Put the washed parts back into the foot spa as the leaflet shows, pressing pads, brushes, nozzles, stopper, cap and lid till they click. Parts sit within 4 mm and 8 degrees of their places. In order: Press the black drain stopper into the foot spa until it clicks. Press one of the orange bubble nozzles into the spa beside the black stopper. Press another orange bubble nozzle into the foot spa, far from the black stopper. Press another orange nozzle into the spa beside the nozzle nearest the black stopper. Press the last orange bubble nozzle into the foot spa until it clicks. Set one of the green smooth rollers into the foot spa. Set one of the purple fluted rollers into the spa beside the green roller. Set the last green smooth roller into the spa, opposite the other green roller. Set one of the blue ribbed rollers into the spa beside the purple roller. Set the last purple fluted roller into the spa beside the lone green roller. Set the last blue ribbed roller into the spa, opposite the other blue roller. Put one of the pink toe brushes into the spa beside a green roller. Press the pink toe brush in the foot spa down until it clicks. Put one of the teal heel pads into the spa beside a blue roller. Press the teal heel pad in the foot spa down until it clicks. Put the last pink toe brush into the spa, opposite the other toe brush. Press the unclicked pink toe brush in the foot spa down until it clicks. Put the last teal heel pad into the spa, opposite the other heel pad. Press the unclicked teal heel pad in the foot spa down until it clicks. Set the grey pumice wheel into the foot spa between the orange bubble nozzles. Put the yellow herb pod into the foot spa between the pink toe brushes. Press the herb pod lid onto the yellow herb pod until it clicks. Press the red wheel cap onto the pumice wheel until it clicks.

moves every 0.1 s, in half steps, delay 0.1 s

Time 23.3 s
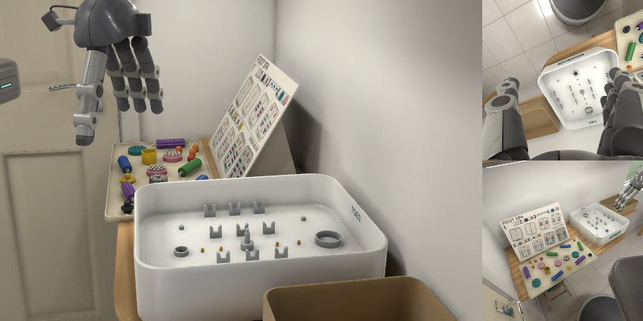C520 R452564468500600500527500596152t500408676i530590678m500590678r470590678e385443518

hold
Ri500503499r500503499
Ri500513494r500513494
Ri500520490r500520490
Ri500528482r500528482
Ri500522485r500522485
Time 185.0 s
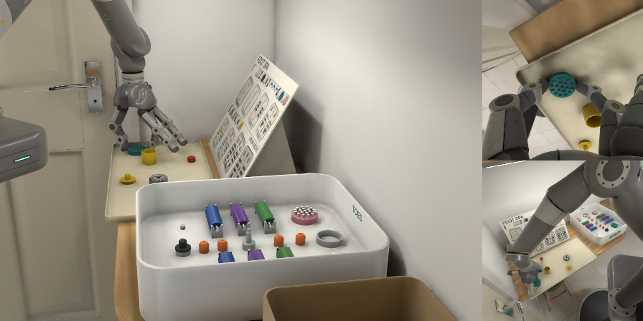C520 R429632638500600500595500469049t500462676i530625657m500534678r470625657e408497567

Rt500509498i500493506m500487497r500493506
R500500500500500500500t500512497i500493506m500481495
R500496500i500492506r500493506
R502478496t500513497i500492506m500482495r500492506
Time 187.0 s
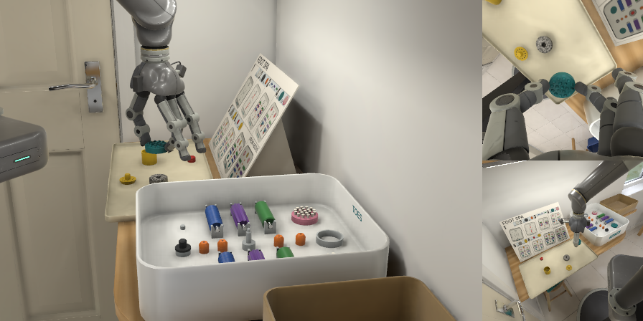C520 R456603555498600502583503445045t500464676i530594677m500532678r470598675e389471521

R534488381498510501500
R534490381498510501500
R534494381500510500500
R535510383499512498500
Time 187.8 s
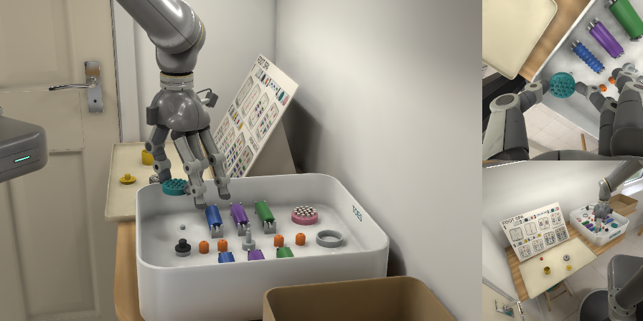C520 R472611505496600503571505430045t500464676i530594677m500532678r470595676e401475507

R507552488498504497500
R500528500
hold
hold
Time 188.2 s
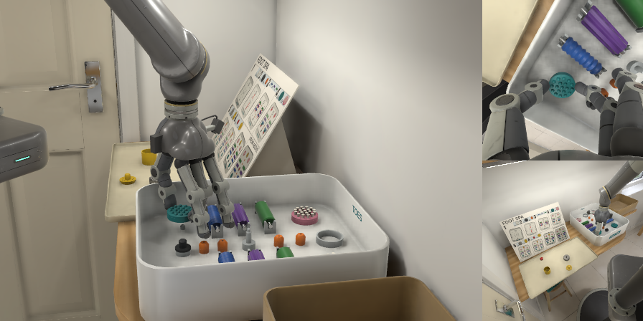C520 R473618503497600503570504428045t500464676i530594677m500532678r470595676e406478505

hold
hold
R500500500i500507496r500505498
Ri500508496r500508496
Ri500508496
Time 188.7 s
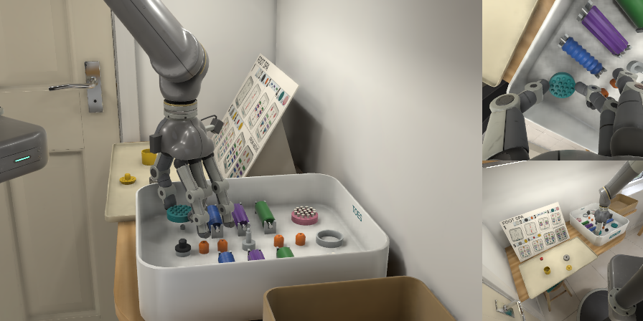C520 R473618503498600502570503428045t500464676i530599674m500532678r470599674e406478506

Ri500508496r500508496
Ri500507496r500507496
Ri500507496r500507496
Ri500507495r500507495
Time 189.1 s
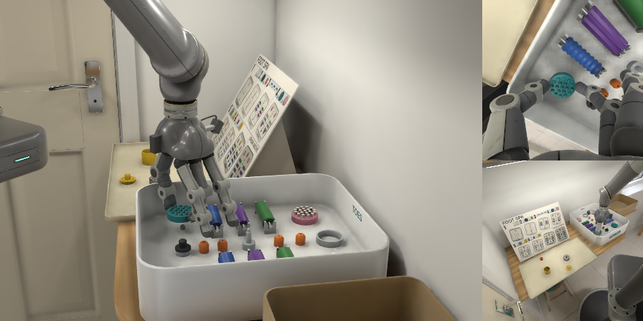C520 R473618503498600502570503428045t500464676i530606670m500532678r470607670e406478506

Ri500507495r500507495
hold
hold
R501510502
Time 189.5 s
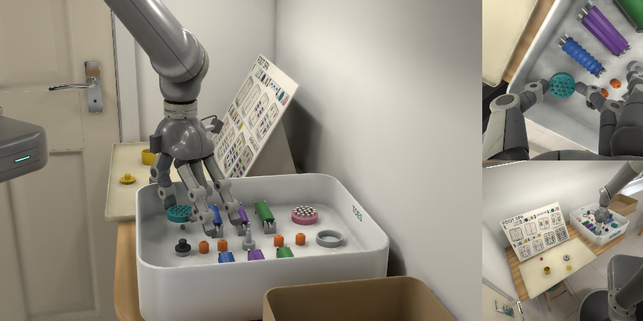C520 R473618503498600502570503428045t500464676i530614665m500532678r470614665e406478506

R504522502
R504524502
R501518502
R500514500
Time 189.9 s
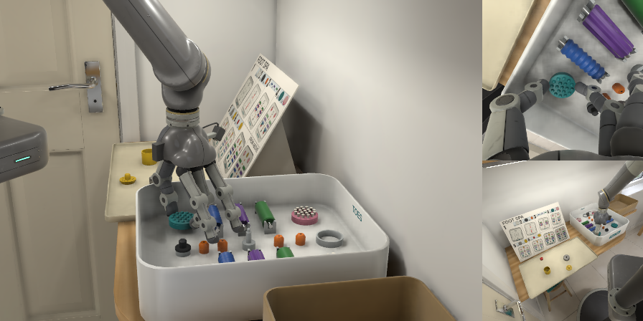C520 R473622504497600502570504429045t500464676i530614665m500532678r470614665e408479505

R500510500
hold
hold
hold
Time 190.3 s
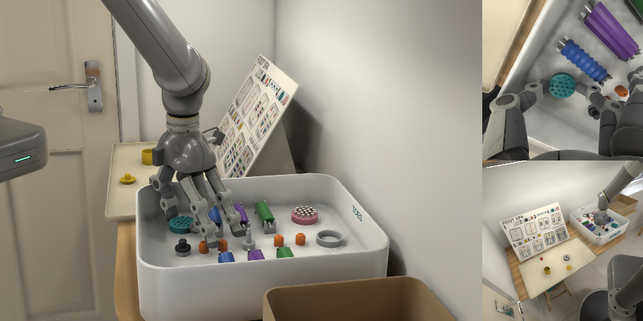C520 R473624504498600502570503428045t500464676i530614665m500533678r470614665e410480505

R500500500t500506499i500503497m500491498r500503498
Rt500499500i500499500m500499500r500499500
Rt500498500i500499500m500501500r500499500
Rt500497500i500499501m500502500r500499501
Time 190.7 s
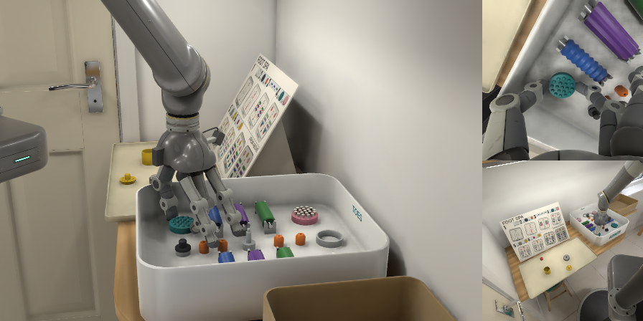C520 R473624504498600502570503428048t500462676i530614664m500534678r470614664e410480505

Rt500497500m500503500
Rt500496500i500503499m500505500r500503498
Ri500505496r500506496
Ri500507495r500507495
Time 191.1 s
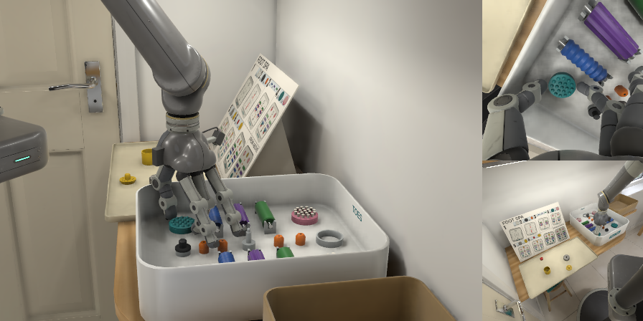C520 R473624504498600502570503428055t500459676i530616664m500537678r470616664e410480505

Ri500507495r500506495
Ri500505496m500501500r500504497
R500492500i500503498
R500478500r500502498
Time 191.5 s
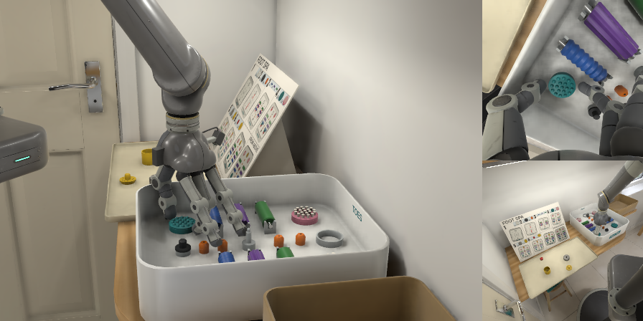C520 R473624504498600502570503428058t500458676i530623658m500539678r470624658e410480505

R504466492494500494500
R516462480483500485500
R523470473476500478500
R524486472475500476500
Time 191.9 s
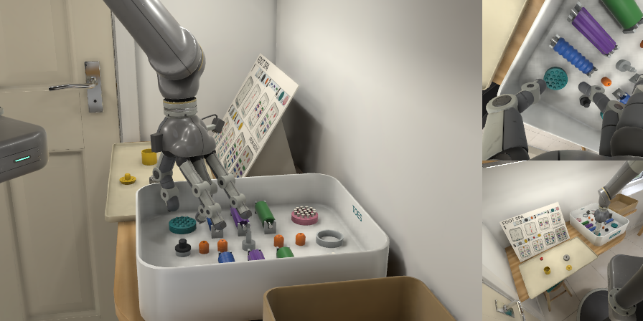C520 R476617501506600494570492429058t500458676i530625657m500540678r470624657e405477508

R520502480480500480500
R511514491
R502518499
R500518500
